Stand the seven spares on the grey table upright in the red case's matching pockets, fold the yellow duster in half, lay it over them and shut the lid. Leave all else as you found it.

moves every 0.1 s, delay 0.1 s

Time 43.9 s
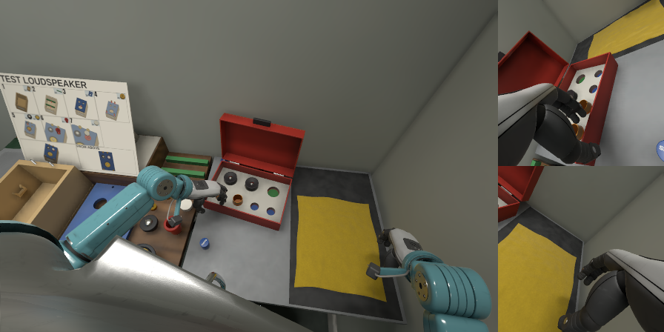C552 R582640289500600500543500590065t515507624i521587626m504587625e567610197 L471656325500600501416500446047t515485624i521422625m504422626e406600254 E524553

L490511449
L493523466
L497533484e506501487
L499531496
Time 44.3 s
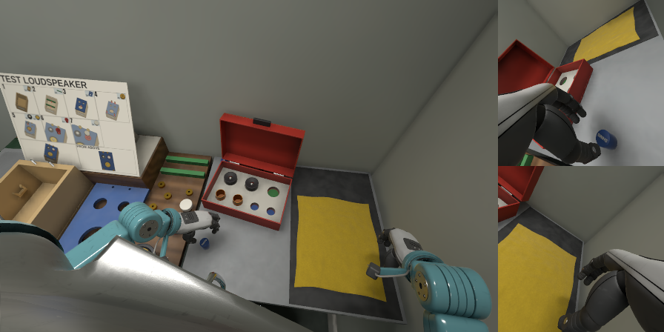C552 R582640289500600500543500590065t515507624i521587626m504587625e567610197 L467661308500600501416500446047t515485624i521422625m504422626e403596242 E524553

L500522499
L499511500
L500504500
hold
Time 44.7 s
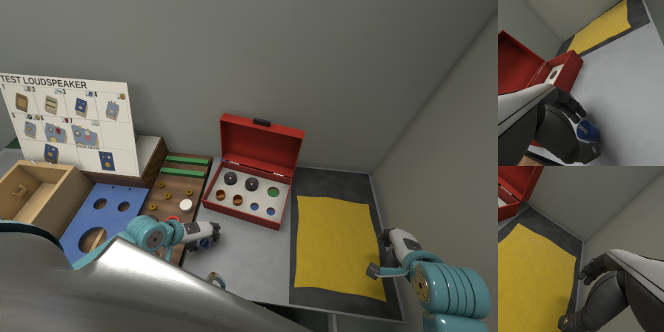C552 R582640289500600500543500590065t515507624i521587626m504587625e567610197 L467671307500600500416500446047t515485624i521422625m504422626e405598242 E524553

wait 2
Lt500494500i500505500m501506500
Lt500488500i500511500m501512500
Lt500488500i500512500m500513500
Lt500489500i500511500m500506500
